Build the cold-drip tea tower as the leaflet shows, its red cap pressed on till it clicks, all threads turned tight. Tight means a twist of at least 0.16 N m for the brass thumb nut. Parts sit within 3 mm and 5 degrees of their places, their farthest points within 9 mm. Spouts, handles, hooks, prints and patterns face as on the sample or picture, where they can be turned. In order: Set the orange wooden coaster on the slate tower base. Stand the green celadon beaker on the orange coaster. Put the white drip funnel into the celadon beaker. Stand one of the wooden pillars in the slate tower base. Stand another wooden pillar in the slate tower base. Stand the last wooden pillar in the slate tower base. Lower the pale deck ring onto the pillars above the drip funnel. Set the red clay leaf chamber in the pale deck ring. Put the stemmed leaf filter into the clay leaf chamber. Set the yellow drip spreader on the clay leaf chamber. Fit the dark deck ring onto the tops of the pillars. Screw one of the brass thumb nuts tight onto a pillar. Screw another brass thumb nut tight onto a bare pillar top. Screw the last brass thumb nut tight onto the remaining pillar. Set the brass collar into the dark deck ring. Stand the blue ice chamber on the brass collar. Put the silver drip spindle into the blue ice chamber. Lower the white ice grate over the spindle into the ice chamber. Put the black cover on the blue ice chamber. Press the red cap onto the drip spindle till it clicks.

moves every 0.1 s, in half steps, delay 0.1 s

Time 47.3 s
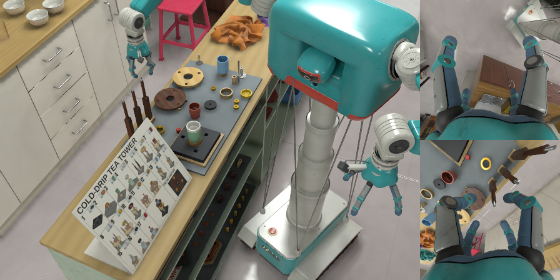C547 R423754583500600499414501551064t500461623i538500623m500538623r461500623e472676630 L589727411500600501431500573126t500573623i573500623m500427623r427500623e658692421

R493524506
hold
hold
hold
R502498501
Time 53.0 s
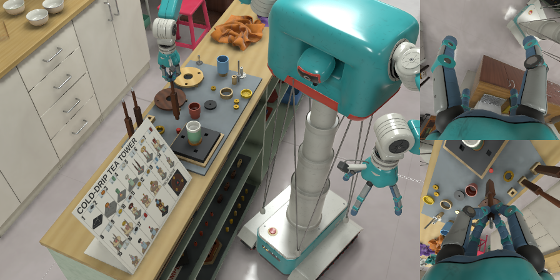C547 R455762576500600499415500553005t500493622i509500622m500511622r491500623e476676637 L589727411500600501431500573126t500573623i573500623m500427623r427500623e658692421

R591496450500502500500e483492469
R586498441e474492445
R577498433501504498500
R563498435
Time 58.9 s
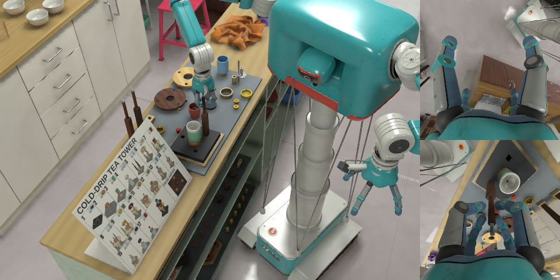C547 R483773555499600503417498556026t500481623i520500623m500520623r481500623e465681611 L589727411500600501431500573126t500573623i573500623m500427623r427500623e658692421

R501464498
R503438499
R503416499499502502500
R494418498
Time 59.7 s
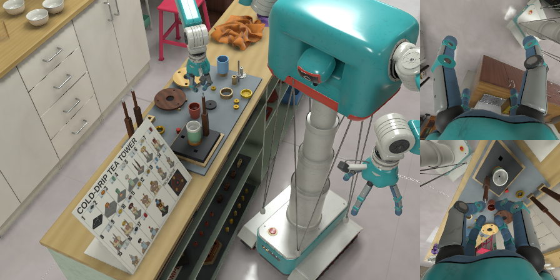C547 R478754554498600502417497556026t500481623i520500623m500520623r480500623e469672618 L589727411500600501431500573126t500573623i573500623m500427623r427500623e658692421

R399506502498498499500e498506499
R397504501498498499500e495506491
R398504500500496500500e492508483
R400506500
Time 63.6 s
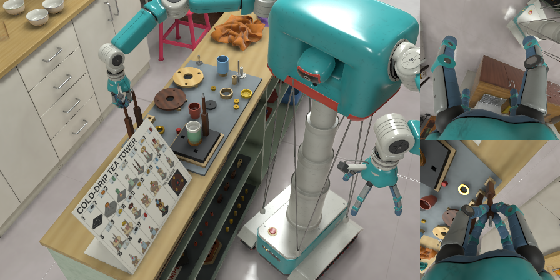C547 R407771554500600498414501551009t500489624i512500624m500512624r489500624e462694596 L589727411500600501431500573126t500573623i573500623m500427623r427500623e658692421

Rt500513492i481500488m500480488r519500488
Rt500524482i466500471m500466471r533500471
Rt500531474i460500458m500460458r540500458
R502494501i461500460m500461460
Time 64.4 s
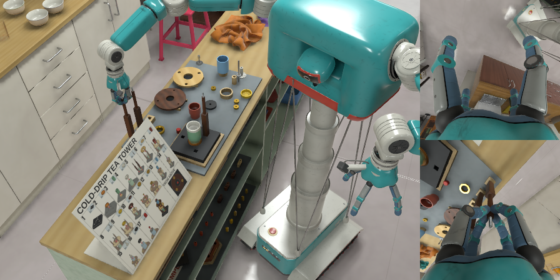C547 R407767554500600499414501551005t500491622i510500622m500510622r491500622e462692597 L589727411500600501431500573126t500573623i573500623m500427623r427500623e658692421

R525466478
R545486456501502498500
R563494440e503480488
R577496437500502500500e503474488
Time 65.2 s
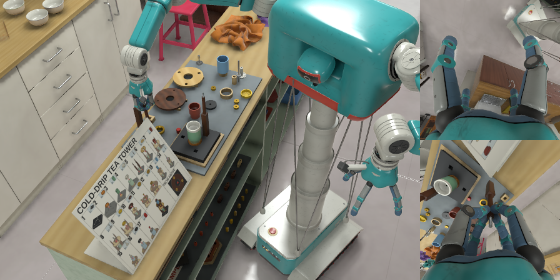C547 R433762537501600499416501554005t500491622i510500622m500510622r491500622e463682597 L589727411500600501431500573126t500573623i573500623m500427623r427500623e658692421

R607496494500504500500
R607496494e506476507
R607498494500504500500e505478498
R603498494e504482491
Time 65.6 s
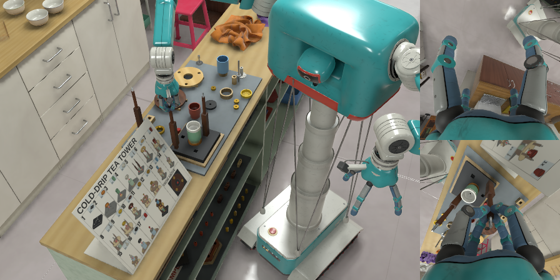C547 R456761536500600499417501556005t500491622i510500622m500510622r491500622e464677601 L589727411500600501431500573126t500573623i573500623m500427623r427500623e658692421

R584498497
R560496497501502498500
R531496498
hold
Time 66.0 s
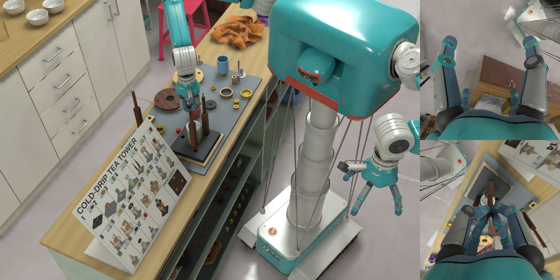C547 R472762535501600499418501557005t500491622i510500622m500510622r491500622e465674598 L589727411500600501431500573126t500573623i573500623m500427623r427500623e658692421

hold
hold
hold
hold
hold
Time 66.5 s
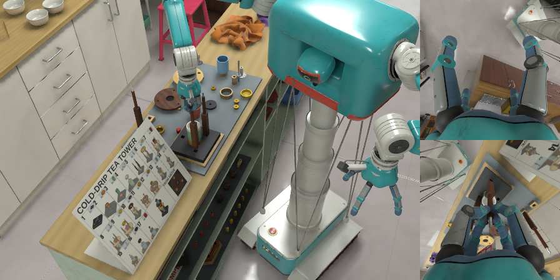C547 R472762535501600499418501557005t500491622i510500622m500510622r491500622e465674598 L589727411500600501431500573126t500573623i573500623m500427623r427500623e658692421

R502508501499502502500
R503516499501502503500
R503520499501500503500
R501520498
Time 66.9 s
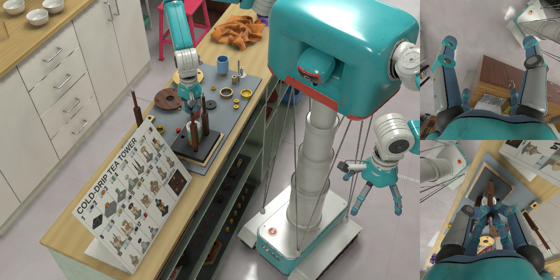C547 R472764534500600499418500558005t500491622i510500622m500510622r491500622e465675597 L589727411500600501431500573126t500573623i573500623m500427623r427500623e658692421

R500520500
R501520503
R501520503t500528476
R501522503
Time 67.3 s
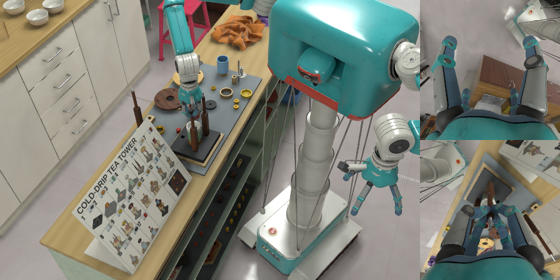C547 R472768534499600499418500558005t500491622i510500622m500510622r491500622e464677596 L589727411500600501431500573126t500573623i573500623m500427623r427500623e658692421

R501524503
R501522503
R503518503
hold
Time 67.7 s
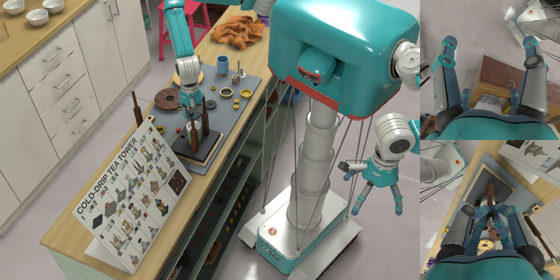C547 R472771534499600499418500558005t500492622i510500622m500510622r491500622e464679595 L589727411500600501431499573126t500573623i573500623m500427623r427500623e658692421

R500518504
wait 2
Rt500523483i468500473m500468473r532500473
Rt500508495i487500493m500487493r513500493
Rt500499500i501500500m500501500r499500500
Rt500498500i502500500m500502500r498500500
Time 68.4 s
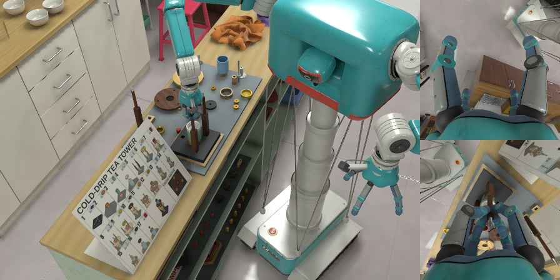C547 R472771533499600499418500558006t500491622i510500622m500510622r491500622e464679595 L589727411500600501431500573126t500573623i573500623m500427623r427500623e658692421

Rt500497500i503500500m500503500r497500500
Rt500496500i503500500m500503500r497500500
Rt500492500i507500500m500507500r492500500
Rt500493501
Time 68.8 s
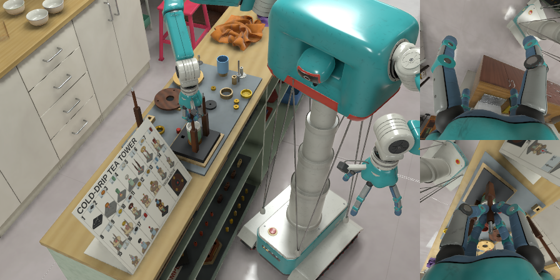C547 R472773534499600499418500558012t500488622i513500622m500513623r488500622e463680594 L589727411500600501431500573126t500573623i573500623m500427623r427500623e658692421

Ri505500501r494500501
hold
R500494500
R500474500
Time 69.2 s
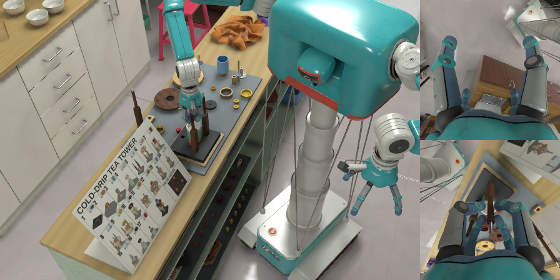C547 R472773534499600499418500558025t500481623i519500623m500519623r481500623e463681594 L589727411500600501431500573126t500573623i573500623m500427623r427500623e658692421

R501448498
R501422498497500501500e510460517
R498410499e513452525
R485430509
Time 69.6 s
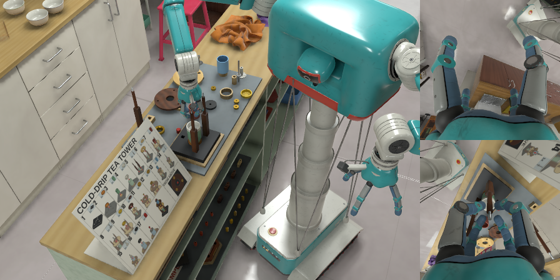C547 R472764534499600499418500558025t500481623i519500623m500519623r481500623e465675597 L589727411500600501431500573126t500573623i573500623m500427623r427500623e658692421

R467458521
R440486537500498500500
R420500550500496500500
R411506560
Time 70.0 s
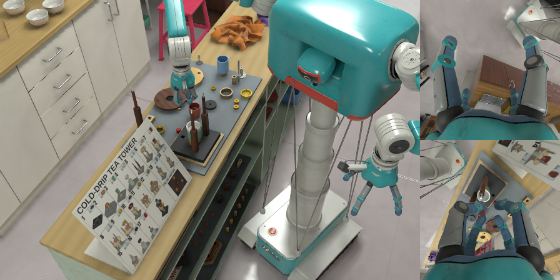C547 R465754537499600498418500557025t500481623i519500623m500519623r481500623e466671605 L589727411500600501431500573126t500573623i573500623m500427623r427500623e658692421

R411506560500496500500
R412506558500496500500e504510532
R410506557500496500500e502508520
R410506557500496500500
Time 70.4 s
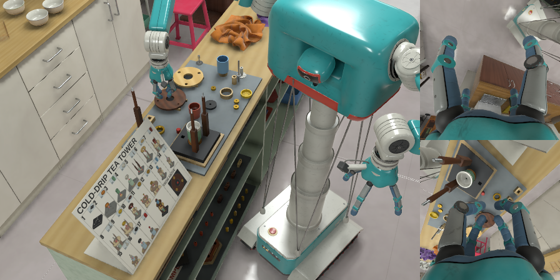C547 R446756550499600498416501555025t500481623i519500623m500519623r481500623e467674614 L589727411500600501431500573126t500573623i573500623m500427623r427500623e658692421

R410508557500496500500
R409506559500496500500
R415506557500496500500
R433504545
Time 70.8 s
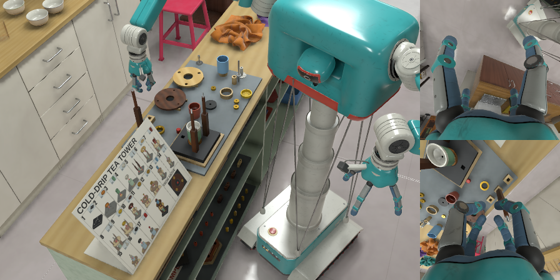C547 R426758562500600498415501553025t500481623i519500623m500519623r481500623e467678617 L589727411500600501431500573126t500573623i573500623m500427623r427500623e658692421

R452502531502498501500
R476500516
R493498506
hold
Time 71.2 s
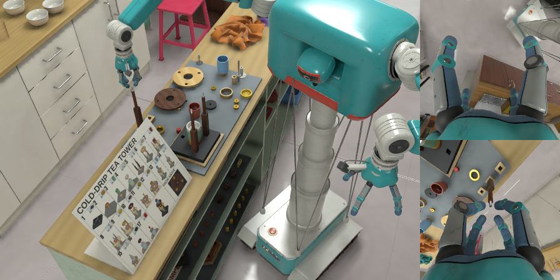C547 R415759569500600498414501551026t500481623i519500623m500519623r481500623e466681615 L589727411500600501431500573126t500573623i573500623m500427623r427500623e658692421

hold
hold
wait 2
R503516499
R501534498500498500500
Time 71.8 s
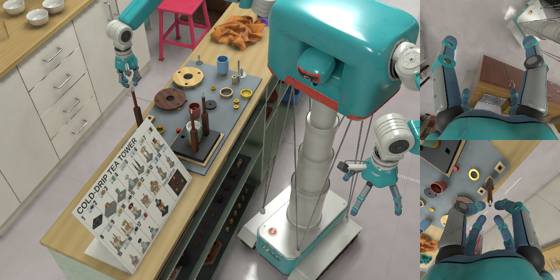C547 R414759569499600498414500551026t500481623i519500623m500519623r481500623e466681615 L589727411500600501431500573126t500573623i573500623m500427623r427500623e658692421

R500542500e494514484
R500538500
R502534501
R504532502
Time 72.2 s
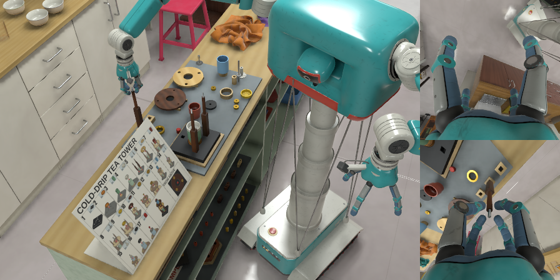C547 R414768569500600499414501551026t500481623i519500623m500519623r481500623e465684613 L589727411500600501431500573126t500573623i573500623m500427623r427500623e658692421

R502518501
hold
hold
hold
Rt500504500i496500500m500497500r504500500
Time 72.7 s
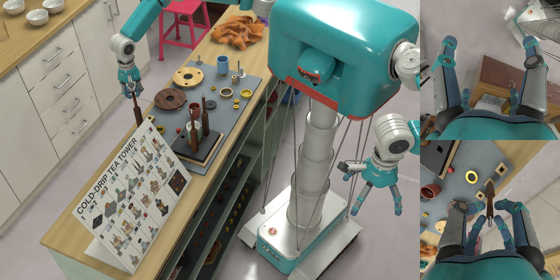C547 R415772569500600498414501551026t500481623i519500623m500519623r481500623e464687612 L589727411500600501431500573126t500573623i573500623m500427623r427500623e658692421

Rt500505500i495500500m500496500r505500500
Ri495500500r505500500
Rt500505500i494500500m500496500r505500500
Rt500505500i494500500m500496500r505500500
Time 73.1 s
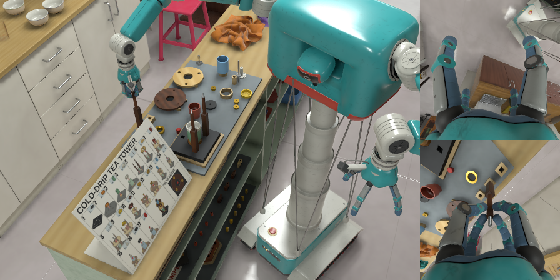C547 R415771569500600498414500551018t500485623i515500623m500516623r485500623e464686612 L589727411500600501431500573126t500573623i573500623m500427623r427500623e658692421

Ri494500500m500496500r505500500
Rt500505500i494500499m500496500r506500499
Rt500503500i499500499m500496500r501500499
Rt500501499i496500498m500499499r503500498
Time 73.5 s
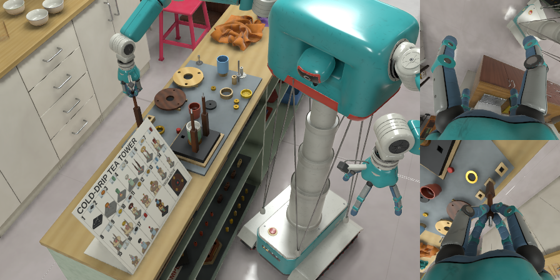C547 R415771569500600498414500551010t500490624i511500624m500513624r488500624e464686612 L589727411500600501431500573126t500573623i573500623m500427623r427500623e658692421

Rt500513492i479500487m500481489r521500488
Rt500524482i465500471m500468473r535500472
Rt500530474i459500457m500461461r541500458
R502494501t500528475i460500458r540500459
R502480501t500527476
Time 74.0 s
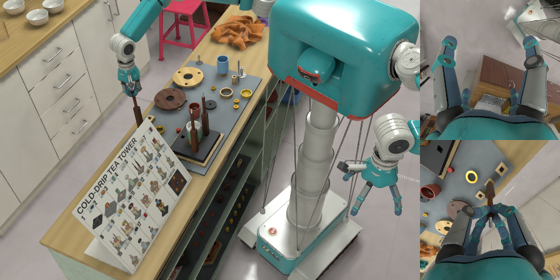C547 R414772569500600498414500551005t500492622i509500623m500511622r490500623e464686612 L589727411500600501431500573126t500573623i573500623m500427623r427500623e658692421

R502464501t500527477i461500459
R503454499
R508452497
R530466491
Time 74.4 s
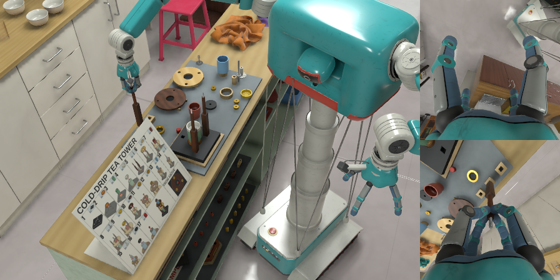C547 R415766569500600498414500551005t500493621i509500623m500511622r490500623e465684613 L589727411500600501431500573126t500573623i573500623m500427623r427500623e658692421

R558482481
R581494474
R594496469e509478515
R599498467e509478510
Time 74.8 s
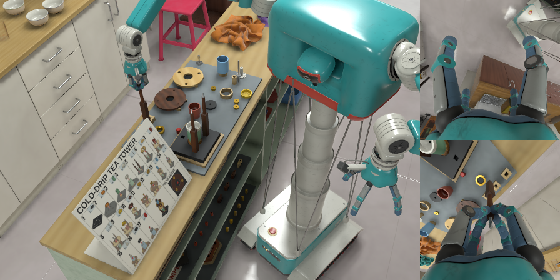C547 R425761565499600498414500550005t500493621i509500623m500511622r490500623e467679618 L589727411500600501431500573126t500573623i573500623m500427623r427500623e658692421

R600498465e506482502
R599498467499500497500
R595496467
R576496474
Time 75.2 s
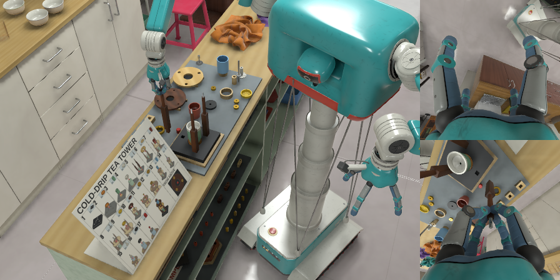C547 R447762557500600498414501550005t500493621i508500623m500511622r490500623e468675619 L589727411500600501431500573126t500573623i573500623m500427623r427500623e658692421

R554498482
R528498490
hold
hold
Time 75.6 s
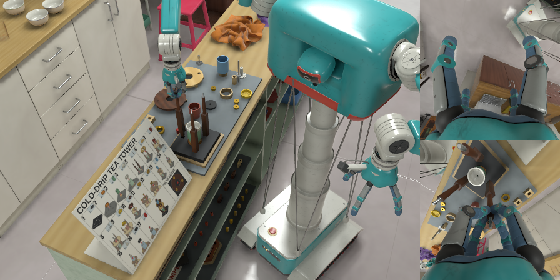C547 R459762553500600498414501550005t500493621i509500623m500511622r490500623e468675617 L589727411500600501431500573126t500573623i573500623m500427623r427500623e658692421

R501498503
hold
hold
hold
R502498501503500503500
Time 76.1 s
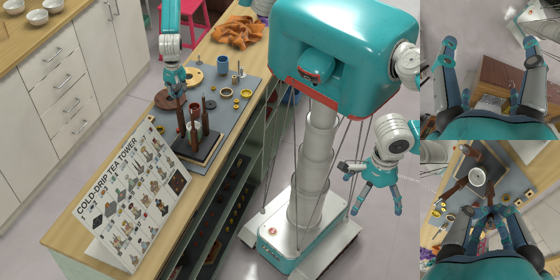C547 R459762553501600498414502550005t500493621i508500623m500511622r490500623e468675617 L589727411500600501431500573126t500573623i573500623m500427623r427500623e658692421

R504498502507500505500
R504498500505500504500t500526478i461501460m500461461r539501459
R502496501
hold
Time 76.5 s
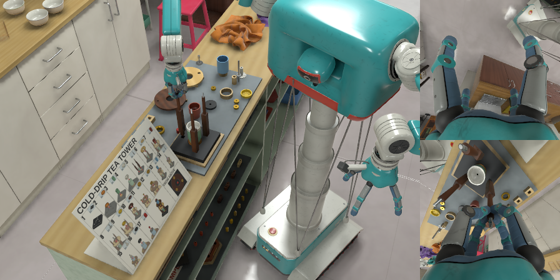C547 R459762553498600501414498550005t500493621i509500623m500511622r490500623e467675616 L589727411500600501431500573126t500573623i573500623m500427623r427500623e658692421

Ri461501460r539501459
Ri461501460m500461460r539501459
Ri461501459r539501459
Ri461501459r539501459
Ri461501460r539501459
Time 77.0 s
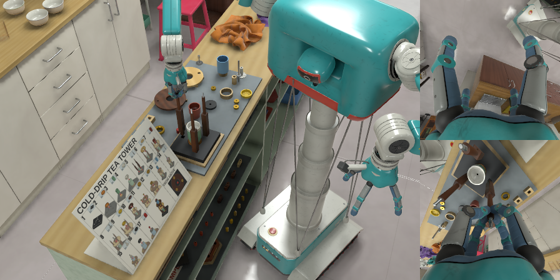C547 R459762553498600501414498550005t500493621i509500623m500511622r491500622e467675616 L589727411500600501431500573126t500573623i573500623m500427623r427500623e658692421

Ri461501460r539501459
Ri461501460r539501459
R502500501i461502460r539502459
R502508501i461502460r539502459
R502516501i461502460r539502459
R501520503i461502460r539502460
R501520503i461502460r539502460
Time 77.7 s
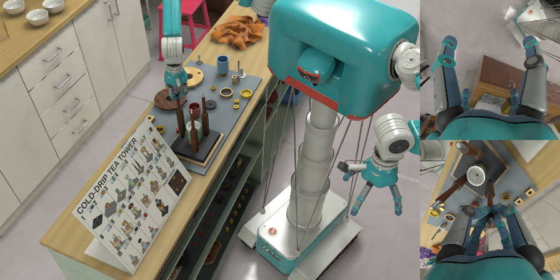C547 R459764553498600501414498551005t500493621i509500623m500511622r491500622e467675615 L589727411500600501431500573126t500573623i573500623m500427623r427500623e658692421

R502518501i461502460r539502460
R502520501t500526479i461502460r539502460
R499522502i461502460r539502459
R499524502i461502460r539502459
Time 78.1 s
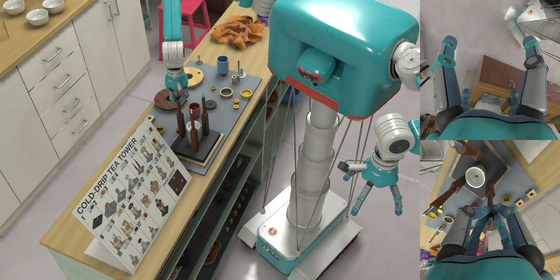C547 R459769553498600501414498550005t500493621i509500623m500511622r491500622e466678614 L589727411500600501431500573126t500573623i573500623m500427623r427500623e658692421

R501524503i461502460r539502459
R503522503i461502460r539502460
R503520503i461502460r539502460
Rt500527477m500462463
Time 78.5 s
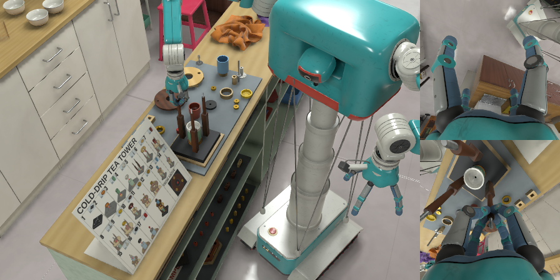C547 R459771553497600500414497551005t500493621i509500622m500511622r491500622e466679613 L589727411500600501431499573126t500573623i573500623m500427623r427500623e658692421

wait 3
Rt500521484i467500472m500468475r533500473
Rt500508496i487500493m500487494r513500493
Rt500499500i501500500m500501500r499500500
Rt500498500i502500500m500502500r498500500
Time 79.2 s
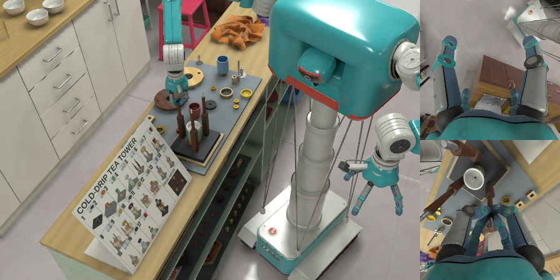C547 R459771552497600500414497551006t500493621i509500623m500512622r490500622e466679613 L589727411500600501431499573126t500573623i573500623m500427623r427500623e658692421

Rt500497500i503500500m500503500r498500500
R498512504t500496500i503500500m500503500r497500500
Rt500493501i507500500m500505500r494500500
Rm500504500r494500500
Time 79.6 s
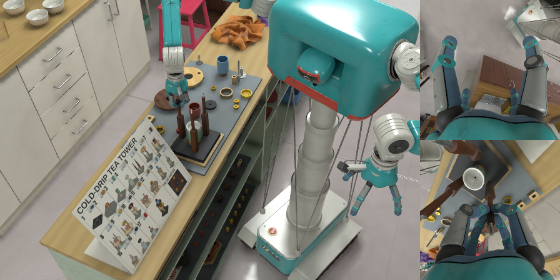C547 R459773553498600501414498551014t500488622i512500623m500515622r487500623e465680612 L589727411500600501431500573126t500573623i573500623m500427623r427500623e658692421

Rm500501500r496500500
Rt500498501m500500501
R502494501
R502480501r500500501
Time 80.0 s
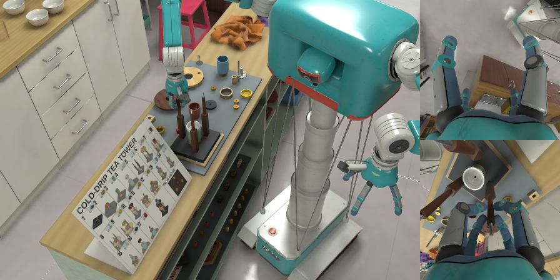C547 R459773553498600501414498551021t500483623i518500623m500518623r482500623e465680612 L589727411500600501431500573126t500573623i573500623m500427623r427500623e658692421

R503462499t500499500e506478507
R503444499
R503432499499500502500
R501440498
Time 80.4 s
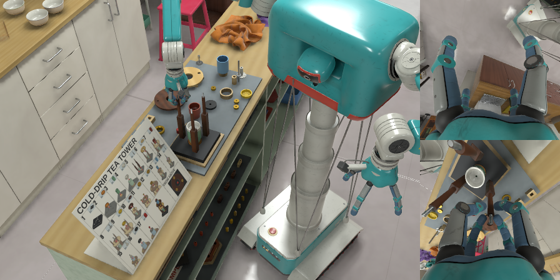C547 R459765553498600501414498550022t500482623i518500623m500518623r482500624e467675615 L589727411500600501431500573126t500573623i573500623m500427623r427500623e658692421

R501456498
R502476501
R502490501
hold
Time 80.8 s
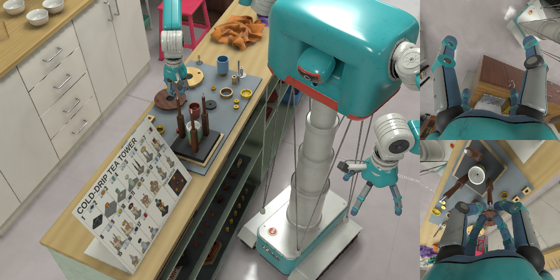C547 R459757552497600501414497550022t500482623i518500623m500518623r482500624e468673617 L589727411500600501431500573126t500573623i573500623m500427623r427500623e658692421

hold
Ri500500501
Rt500492503i512500504m500508503r488500503
Rt500475505i538500505m500526505r462500504
Rt500458503i559500496m500544503r441500496
Rt500457498i559500487m500547497r440500488
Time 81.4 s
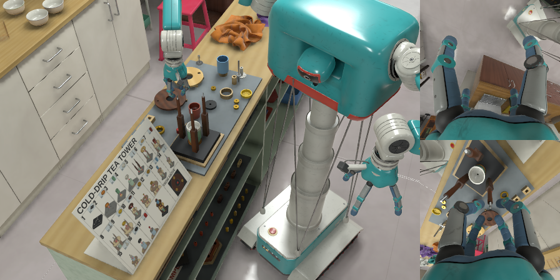C547 R459757552497600501414497550038t500474626i529500627m500525626r471500627e468673617 L589727411500600501431500573126t500573623i573500623m500427623r427500623e658692421

Rt500467495i546500481r454500482
Rm500518495r474500485
Ri513500491r488500491
Rt500498499i506500495r494500495
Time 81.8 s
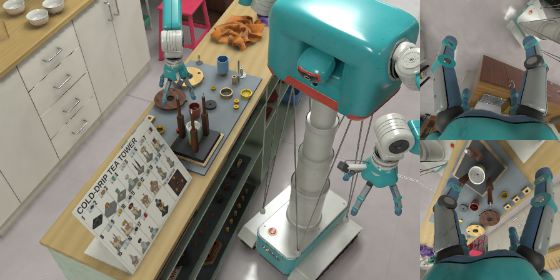C547 R459757552497600501414497550126t500429624i590500613m500570624r410500614e468673617 L589727411500600501431500573126t500573623i573500623m500427623r427500623e658692421

R500500504500498500500t500504500m500497500
R495508522500490500500t500512500i502500498m500489500
R488518543500480500500t500512500
R482532568501468498500t500510499m500490499
